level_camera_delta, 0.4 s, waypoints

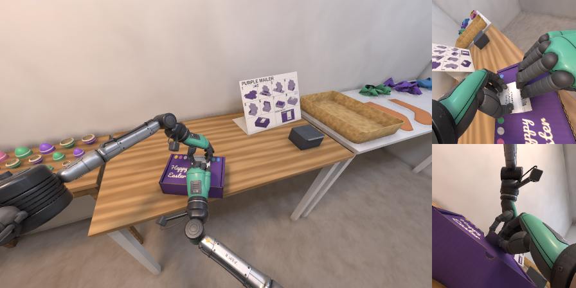R -68 458 386, 6 50 86, -10 -86 51, 0, tips 15 41 124, 21 52 124, 4 50 126, -12 48 121, -27 49 109. L -61 470 447, 0 100 1, -97 0 -26, 37, tips 16 -20 124, 21 -72 125, 4 -72 125, -13 -73 121, -28 -75 109. Base. Head 0 35. Camera 561, 0 65 76, 100 0 0

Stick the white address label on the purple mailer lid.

R500498499500500500500t500499500i500502500m500502500r500502500l500502500 L498508500500500500497t497496500i499500500m500499500r500500500l500500500 B500500500 E501501
